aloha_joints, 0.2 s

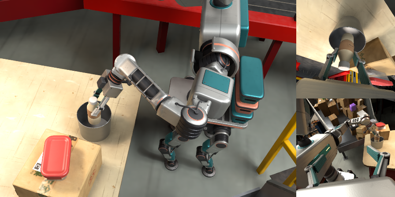R joints 68 21 -17 113 -90 106 -48, 390 -55 1213, -40 88 -25, 92 38 -11, 144. L joints 138 80 -121 123 -137 98 -143, 550 499 972, 45 21 -87, -41 91 0, 55. Torso joints 217. Camera 270 1366 2142, 4 -63 -77, -98 -16 8
[2.404, 1.397, -2.109, 2.140, -2.392, 1.704, -2.497, 0.38, 1.185, 0.372, -0.302, 1.966, -1.571, 1.855, -0.846, 1.00, 0.217]

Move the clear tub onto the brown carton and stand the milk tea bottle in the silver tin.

[2.299, 1.415, -2.139, 2.163, -2.443, 1.587, -2.400, 0.31, 1.183, 0.372, -0.301, 1.967, -1.571, 1.854, -0.846, 1.00, 0.217]
